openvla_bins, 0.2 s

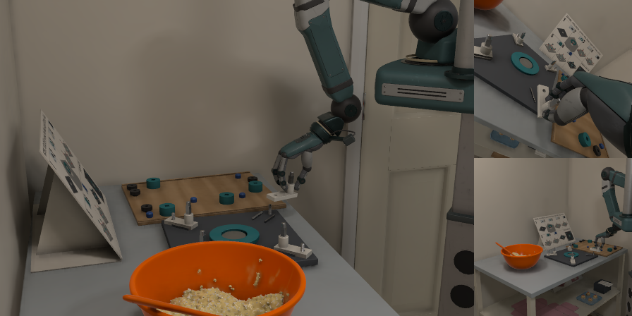R 134 67 1570, -14 96 24, -98 -9 -18, 16, tips 14 31 124, 24 61 125, 6 62 125. Base. Camera 606, 0 -96 -28

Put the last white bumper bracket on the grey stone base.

128 128 128 128 128 128 2 128 128 128 128 128 128 128 128 128 128 128 128
